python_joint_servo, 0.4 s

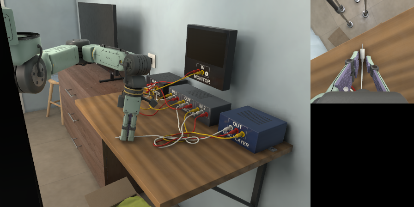R joints -51 89 89 135 -99 -94 125, 513 -92 20, -15 2 -99, 49 87 -6, 20. Torso joints 618. Base. Camera 148 -783 458, 53 76 -38, 83 -56 2
arm.servo_j([-0.887, 1.559, 1.547, 2.359, -1.732, -1.634, 2.181])
arm.gripper.move(0.020)
torso.move(0.618)
base.move(0.000, 0.000, 0.000)

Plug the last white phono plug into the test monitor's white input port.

arm.servo_j([-0.884, 1.557, 1.552, 2.354, -1.729, -1.634, 2.183])
arm.gripper.move(0.000)
